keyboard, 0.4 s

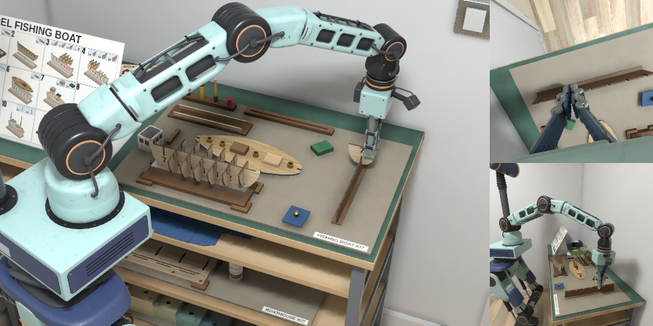R 295 1127 1414, 0 100 0, -38 0 -92, 3. Camera 2017, 0 64 77, 100 0 0

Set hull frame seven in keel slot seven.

> a46 r37 w2 q10 x3
